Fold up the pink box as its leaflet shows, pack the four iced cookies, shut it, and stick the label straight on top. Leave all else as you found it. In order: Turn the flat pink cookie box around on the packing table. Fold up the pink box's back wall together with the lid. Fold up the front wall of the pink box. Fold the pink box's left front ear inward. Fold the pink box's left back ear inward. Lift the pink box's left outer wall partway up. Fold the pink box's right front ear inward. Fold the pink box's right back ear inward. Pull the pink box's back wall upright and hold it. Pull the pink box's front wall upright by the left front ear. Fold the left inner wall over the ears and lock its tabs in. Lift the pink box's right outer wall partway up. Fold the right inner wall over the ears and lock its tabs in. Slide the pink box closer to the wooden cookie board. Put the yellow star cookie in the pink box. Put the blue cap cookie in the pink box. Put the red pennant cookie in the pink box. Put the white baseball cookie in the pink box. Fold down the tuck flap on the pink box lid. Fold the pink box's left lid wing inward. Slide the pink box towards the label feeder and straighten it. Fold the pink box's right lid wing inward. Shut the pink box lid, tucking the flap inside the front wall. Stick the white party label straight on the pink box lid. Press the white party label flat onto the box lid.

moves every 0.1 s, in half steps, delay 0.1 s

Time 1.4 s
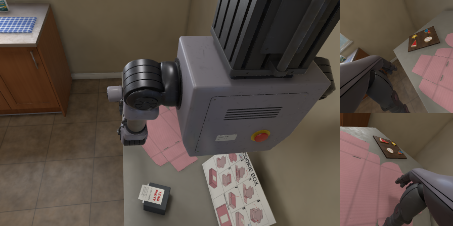C549 R556787484500600500486500599096t515488623i526605624m505606625r484606622l460602603e589673420 L452755479500600500514500401096t515512623i526395624m505394625r484394622l460398603e481683382

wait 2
Lr501511501l500502501
Lr504542494l505524507
Lr505563467l511553495
Lr503550447l512560467
Lr501521458l507537454
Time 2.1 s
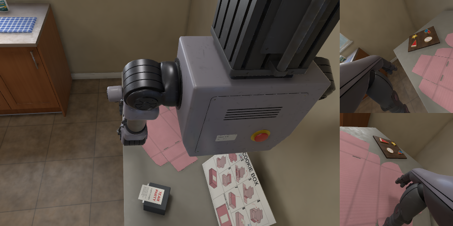C549 R556787484500600500486500599096t515488623i526605624m505606625r484606622l460602603e589673420 L452755479500600500514500401096t515512623i526395624m505394625r488438613l466426609e481683382

Lr500503480l501510466
Lr500501493l499498485
Lr500500495l500499494
hold
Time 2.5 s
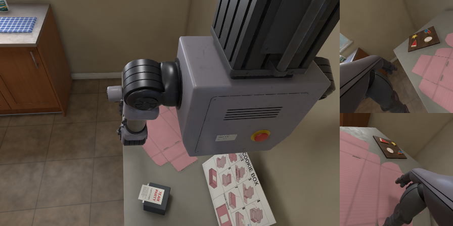C549 R556787484500600500486500599096t515488623i526605624m505606625r484606622l460602603e589673420 L452755479500600500514500401096t515512623i526395624m505394625r489460570l473462563e481683382

Rr501490501l500498501
Rr504458494l505476507
Rr505437467l511447495
Rr503450447l512440467
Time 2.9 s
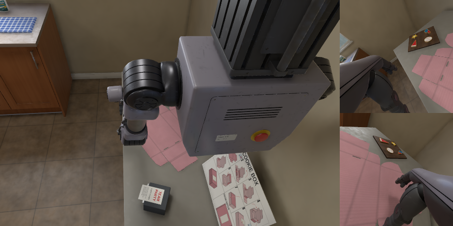C549 R556787484500600500486500599096t515488623i526605624m505606625r485590623l462595606e589673420 L452755479500600500514500401096t515512623i526395624m505394625r489460567l473462560e481683382

Rr501479458l507463454
Rr500496480l501490466
Rr500499493l499502485
Rr500500495l500501494
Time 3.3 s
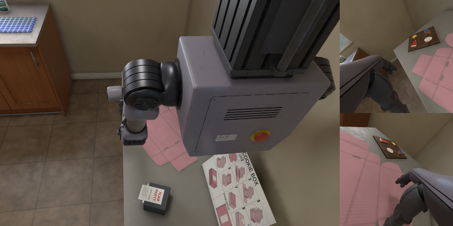C549 R556787484500600500486500599096t515488623i526605624m505606625r489540572l473537566e589673420 L452755479500600500514500401096t515512623i526395624m505394625r489460567l473462560e481683382

Rr500501496 B502503499
B506509496
B512519493
B519529489
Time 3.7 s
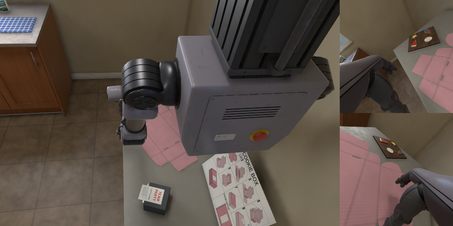C549 R555787484500600500486500599096t515488623i526605624m505606625r489540566l473538560e588673421 L451755480500600500514500401096t515512623i526395624m505394625r489460566l473462560e480683383

B525537486
B529543484
B533549482
B535552480
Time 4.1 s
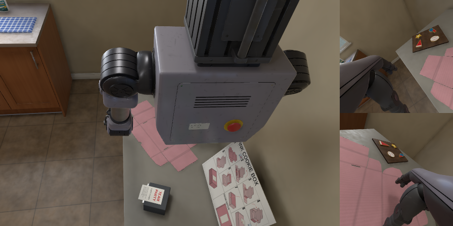C549 R544787492500600500490500599096t515488623i526605624m505606625r489540566l473538560e574673427 L440755492500600500510500401096t515512623i526395624m505394625r489460566l473462560e465683394

B536554479
B537555479
B536553480
B535551480
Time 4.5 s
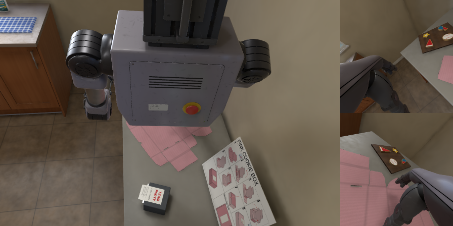C549 R527787505500600500496500600096t515488623i526605624m505606625r489540566l473538560e553673438 L423755511500600500504500400096t515512623i526395624m505394625r489460566l473462560e442683412

B531546482
B527540485
B522533488
B516524491
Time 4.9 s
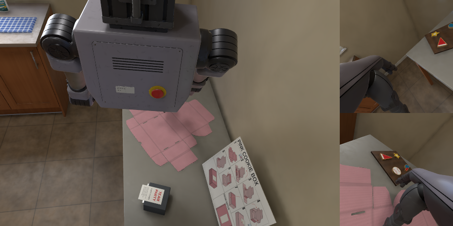C549 R513787517500600500502500600096t515488623i526605624m505606625r489540566l473538560e536673448 L409755528500600500498500400096t515512623i526395624m505394625r489460566l473462560e423683428

B509514494
hold
hold
hold
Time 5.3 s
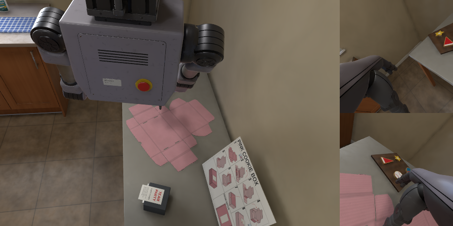C549 R508787521500600500503500600096t515488623i526605624m505606625r489540566l473538560e530673452 L405755535500600500496500400096t515512623i526395624m505394625r489460566l473462560e417683434

hold
hold
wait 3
R504502498
R507504496500502500500
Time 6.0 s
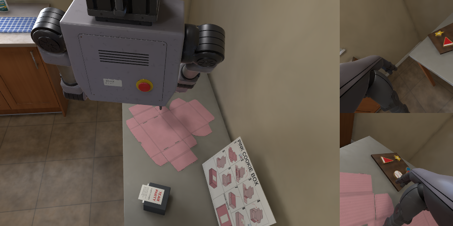C549 R509787521500600500503500600096t515488623i526605624m505606625r489540566l473538560e530673452 L405755534500600500497500400096t515512623i526395624m505394625r489460566l473462560e417683434

R509504495501502497500
R512506493501502497500
R516510491501504497500
R522510495
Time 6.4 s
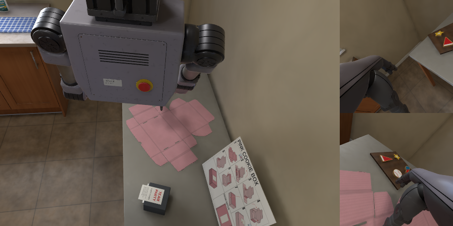C549 R510788520501600500505500600096t515488623i526605624m505606625r489540566l473538560e530674450 L405755534500600500497500400096t515512623i526395624m505394625r489460566l473462560e417683434

R522508495503504496500e502500499
R528510489503506496500e501504493
R528510489503506496500e501504490
R534510491504506495500e504506491
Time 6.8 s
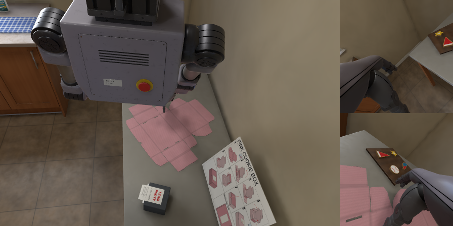C549 R515790518503600502508498600096t515488623i526605624m505606625r489540566l473538560e531674450 L405755534500600500497500400096t515512623i526395624m505394625r489460566l473462560e417683434

R539510492506506494500e503506489
R541510491506506494500e503508489
R545508494506508494500e504508486
R548504497509508495500e504508486
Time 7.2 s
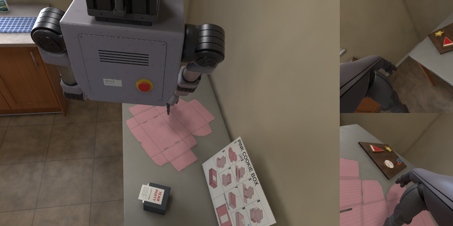C549 R524793516507600505512494599096t515488623i526605624m505606625r489540566l473538560e531676448 L405755534500600500497500400096t515512623i526395624m505394625r489460566l473462560e417683434

R549500498511506494500e504506486
R550498500512506496500e503508485
R552494504513506495500e505508484
R553490505514506497500e505508484
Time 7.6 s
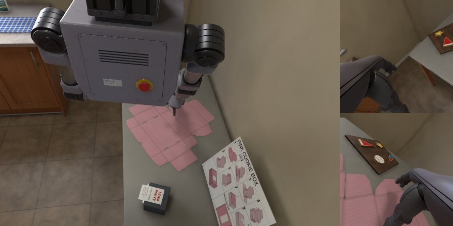C549 R534793516510599512517486598096t515488623i526605624m505606625r489540566l473538560e533677445 L405755534500600500497500400096t515512623i526395624m505394625r489460566l473462560e417683434

R550486509515504499500e505508484
R548480513517502498500e504508482
R545474516518502499500e504508482
R537472518519500501500e506508481
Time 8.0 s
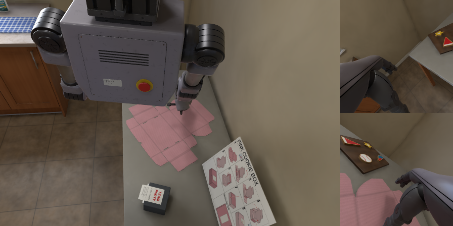C549 R546790518512597523519475595096t515488623i526605624m505606625r489540566l473538560e534679442 L405755534500600500497500400096t515512623i526395624m505394625r489460566l473462560e417683434

R534468520520498503500e506510481
R526464522518496504500e505508479
R519460522517494507500
R512458523518490508500
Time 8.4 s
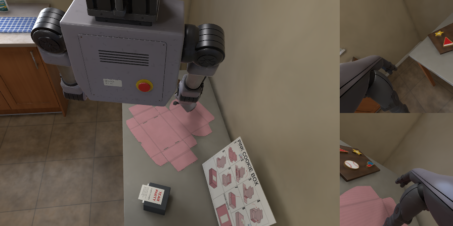C549 R553783523510593535519463591096t515488623i526605624m505606625r489540566l473538560e535681438 L405755534500600500497500400096t515512623i526395624m505394625r489460566l473462560e417683434

R503460519515488510500
R493460520513488511500
R485460515511486512500
R474464512508484514500
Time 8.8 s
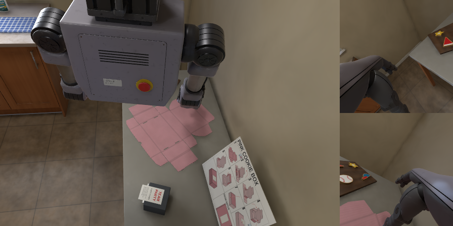C549 R554774528500589546514455588096t515488623i526605624m505606625r489540566l473538560e537682434 L405755534500600500497500400096t515512623i526395624m505394625r489460566l473462560e417683434

R468468508505482513500
R464470506503482514500
R462468505500482513500
R457456512504478512500
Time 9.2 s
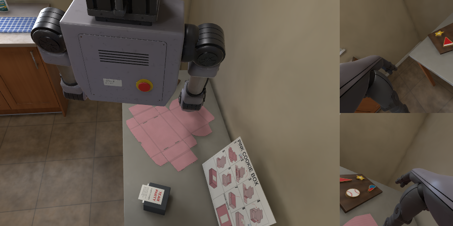C549 R546767530485587548508453588096t515488623i526605624m505606625r489540566l473538560e538684430 L405755534500600500497500400096t515512623i526395624m505394625r489460566l473462560e417683434

R450438525510474510500
R446416538515470510500
R440396544518464508500
R437386539521460505500
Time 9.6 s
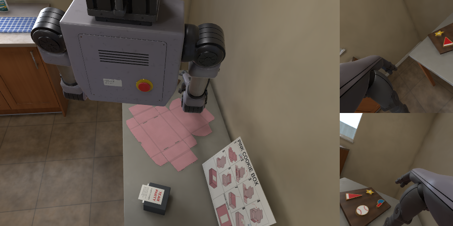C549 R536754535471582549495448585096t515488623i526605624m505606625r489540566l473538560e540684427 L405755534500600500497500400096t515512623i526395624m505394625r489460566l473462560e417683434

R436394525517458502500
R438406511511458499500
R444420501506460494500
R451434490500462491500
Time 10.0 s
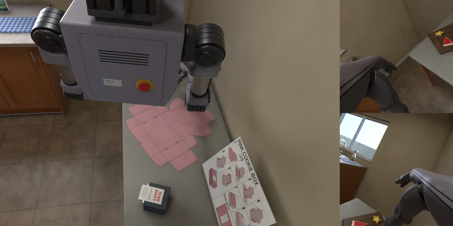C549 R521732541456577546472439574096t515488623i526605624m505606625r489540566l473538560e543684429 L405755534500600500497500400096t515512623i526395624m505394625r489460566l473462560e417683434

R460450485494466489500
R472466481491470487500
R481476481489476483500
R487482480487480480500
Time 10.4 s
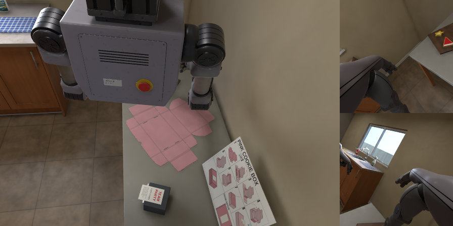C549 R512721537453582532449445566096t515488623i526605624m505606625r489540566l473538560e547683430 L405755534500600500497500400096t515512623i526395624m505394625r489460566l473462560e417683434

R495488482485486481500
R502492483485490481500
R508496485488492482500
R511498487488496482500
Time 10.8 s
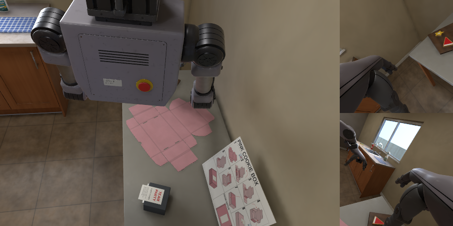C549 R511719533463591519435461565096t515488623i526605624m505606625r489540566l473538560e549682432 L405755534500600500497500400096t515512623i526395624m505394625r489460566l473462560e417683434

R513500491487498484500
R511500492490500485500
R512500493492500489500
R511500494493502490500
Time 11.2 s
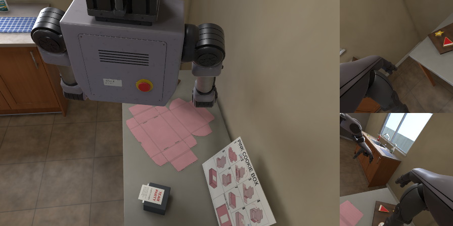C549 R514719530475596510430475567096t515488623i526605624m505606625r489540566l473538560e551681433 L405755534500600500497500400096t515512623i526395624m505394625r489460566l473462560e417683434

R510500497495502491500
R506500499
R504500498498500496500
hold
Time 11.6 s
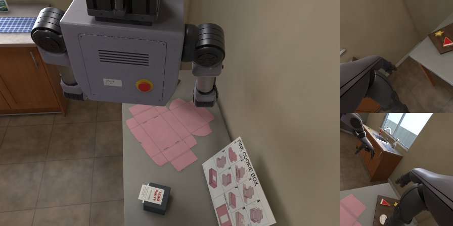C549 R517719529481598506429482568096t515488623i526605624m505606625r489540566l473538560e552681433 L405755534500600500497500400096t515512623i526395624m505394625r489460566l473462560e417683434

R500500500500500500500
hold
R500500500
hold
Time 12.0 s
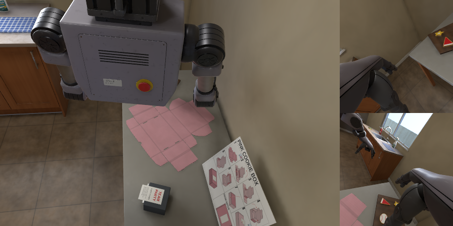C549 R517719529482598506429483568096t515488623i526605624m505606625r489540566l473538560e552681433 L405755534500600500497500400096t515512623i526395624m505394625r489460566l473462560e417683434

L496500500501498502500
L485500501504496503500
L471500502506492506500
L460498501510488510500
L453494501514486513500
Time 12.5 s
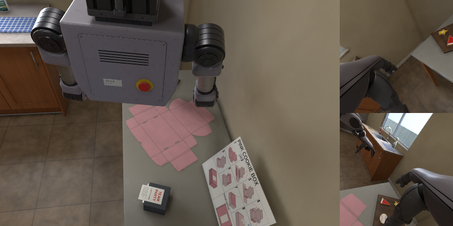C549 R517719529481598506429483568096t515488623i526605624m505606625r489540566l473538560e552681433 L402755535498600502500502400096t515512623i526395624m505394625r489460566l473462560e416683434

L446492502519486515500
L444486505522488515500
L449482503526492513500
L459478504530498513500
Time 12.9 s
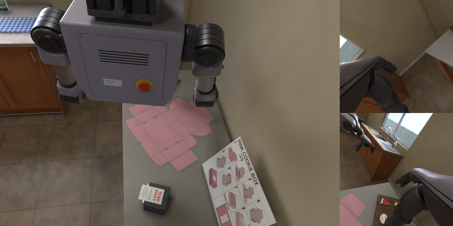C549 R517719529481598506429483568096t515488623i526605624m505606625r489540566l473538560e552681433 L390753536487598515509516402096t515512623i526395624m505394625r489460566l473462560e413684430

L476476502531506511500
L500470509531516506500
L530460518530524500500
L567444532531534494500
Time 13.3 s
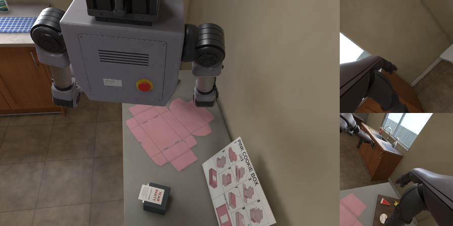C549 R517719529481598506429483568096t515488623i526605624m505606625r489540566l473538560e552681433 L385747538481591536503537407096t515512623i526395624m505394625r489460566l473462560e409684424

L605424543531542490500
L634412546527550487500
L650406542522554486500
L658412528514556488500
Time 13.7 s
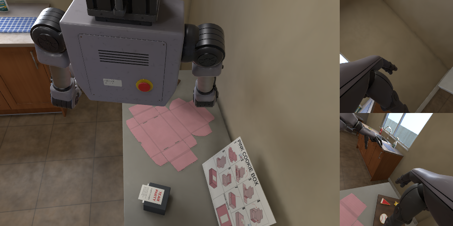C549 R517719529482598506429483568096t515488623i526605624m505606625r489540566l473538560e552681433 L406732547500581558480557420096t515512623i526395624m505394625r489460566l473462560e409684424

L652426511504556491500
L640444494494554494500
L621464480486548499500
L601480472480542504500
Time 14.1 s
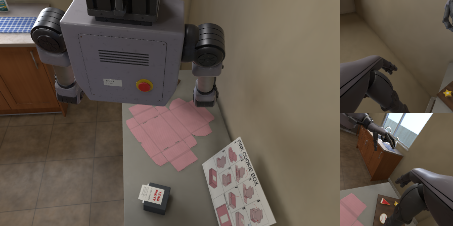C549 R517719529482598506429483568096t515488623i526605624m505606625r489540566l473538560e552681433 L440716549528579555455561435096t515512623i526395624m505394625r489460566l473462560e412684430

L581492470475536509500
L565500469473528513500
L546508471472520515500
L529510473472514515500
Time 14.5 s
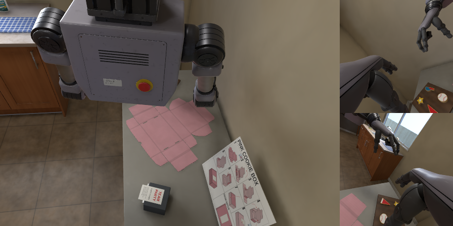C549 R517719529482598506429483568096t515488623i526605624m505606625r489540566l473538560e552681433 L459715541534589532435546440096t515512623i526395624m505394625r489460566l473462560e416683435

L518508479474510514500
L511510483478506514500
L504508486483502511500
L501506488485500510500
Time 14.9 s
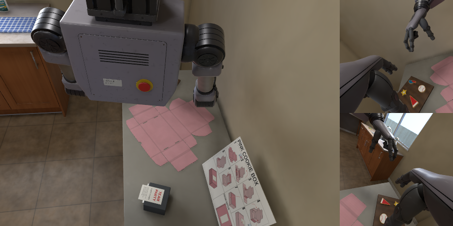C549 R517719529482598506429483568096t515488623i526605624m505606625r489540566l473538560e552681433 L463718535524596512426526438096t515512623i526395624m505394625r489460566l473462560e418682439

L499504494490500507500
L499502498496500505500
hold
hold
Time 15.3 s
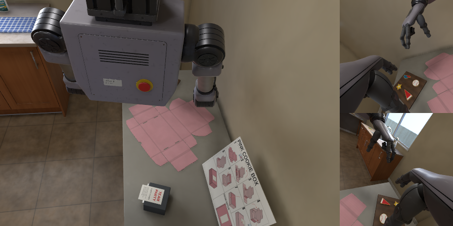C549 R517719529482598506429483568096t515488623i526605624m505606625r489540566l473538560e552681433 L462719533519598505425517437096t515512623i526395624m505394625r489460566l473462560e419681440

hold
B500501496
B501504488
B502509477
B503514466
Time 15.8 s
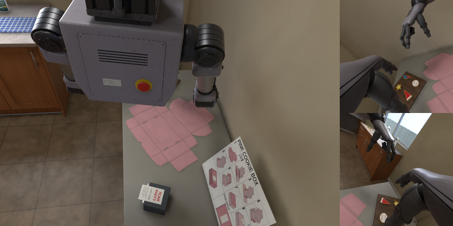C549 R518719528482598506430483569096t515488623i526605624m505606625r489540566l473538560e552681432 L464719533519598504424517438096t515512623i526395624m505394625r489460566l473462560e419681441

B505517455
B506520447
B506523440
B507526433
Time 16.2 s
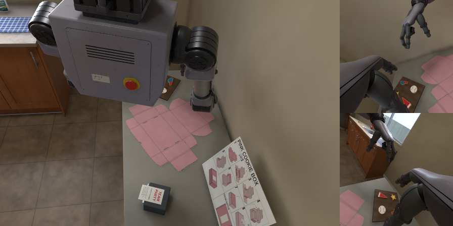C549 R528719525482598508439482578096t515488623i526605624m505606625r489540566l473538560e549681425 L474719537519598502416517448096t515512623i526395624m505394625r489460566l473462560e418681451

B508528427
B509529424
B509530420
B509530421
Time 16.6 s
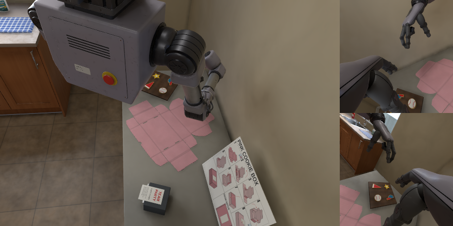C549 R544719515485598513460482590096t515488623i526605624m505606625r489540566l473538560e539681411 L495719539519598497406517470096t515512623i526395624m505394625r489460566l473462560e420681472

B509531419
B509530424
B509528427
B508526430
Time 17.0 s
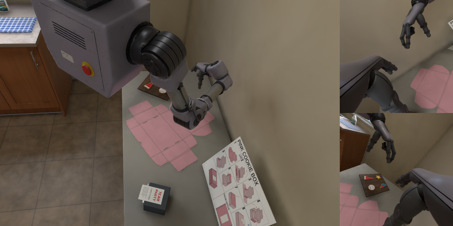C549 R555719503488598515480482596096t515488623i526605624m505606625r489540566l473538560e531681404 L513719537518598493402517490096t515512623i526395624m505394625r489460566l473462560e425681485

B507524437
B506522442
B505518453
B504515460
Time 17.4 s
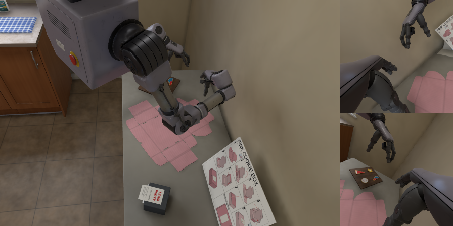C549 R564719490491598518499482598096t515488623i526605624m505606625r489540566l473538560e521681398 L529719532516598490402517509096t515512623i526395624m505394625r489460566l473462560e432681497

B503511470
B501507482
B500503492
hold
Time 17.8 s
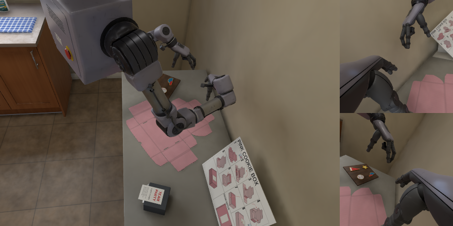C549 R567719483493598518508482598096t515488623i526605624m505606625r489540566l473538560e515681396 L536719528515598489403517518096t515512623i526395624m505394625r489460566l473462560e437681503

hold
hold
hold
R500502500 L500502500
R500508500e500508500 L500508500e500508500
